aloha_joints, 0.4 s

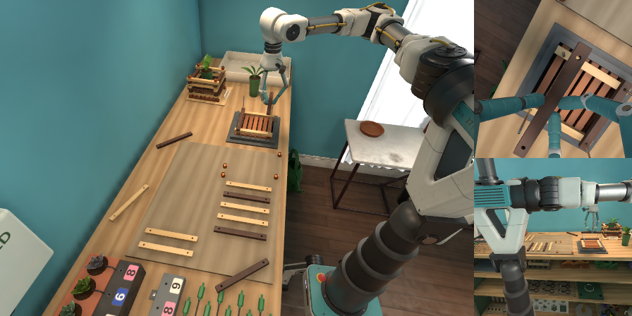R joints 77 88 -74 121 92 -95 37, 407 -480 160, -6 0 -100, 100 -7 -6, 15, tips 0 -17 200, 9 8 198, -10 8 198. Torso joints 417. Base. Camera 461 407 721, 5 -70 -71, -99 -10 3
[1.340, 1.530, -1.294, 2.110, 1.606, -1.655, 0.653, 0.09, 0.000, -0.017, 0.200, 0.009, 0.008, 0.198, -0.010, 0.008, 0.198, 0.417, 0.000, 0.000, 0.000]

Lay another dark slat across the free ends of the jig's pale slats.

[1.319, 1.544, -1.309, 2.125, 1.587, -1.658, 0.655, 0.00, 0.000, -0.011, 0.198, 0.007, 0.003, 0.197, -0.007, 0.004, 0.197, 0.417, 0.000, 0.000, 0.000]
